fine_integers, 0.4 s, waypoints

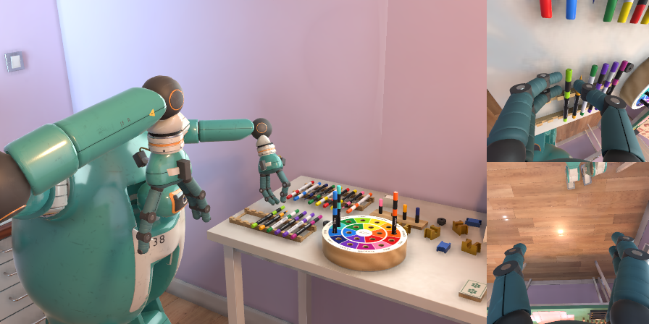R 303 -189 334, 0 0 -100, 18 98 -1, 126, tips 0 -75 146, 12 74 147, -12 74 147. L 154 605 47, 33 -24 -91, 91 -17 38, 17, tips 0 17 146, 12 -17 147, -12 -16 146. Base. Camera 829 -924 764, -44 84 -33, 89 45 -5
30255,-18894,33426,-2788,-31274,78,12610,0,-7491,14558,1151,7364,14674,-1152,7364,14674,15424,60539,4737,21303,17034,1577,1654,0,1722,14558,1152,-1657,14702,-1151,-1628,14622,0,0,0

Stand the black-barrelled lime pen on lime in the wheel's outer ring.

30238,-18904,33436,-2768,-31260,105,12610,0,-7487,14560,1152,7360,14675,-1151,7360,14675,16401,59947,2486,21445,16843,1527,1665,0,1662,14552,1151,-1625,14710,-1152,-1639,14617,-5,1,0
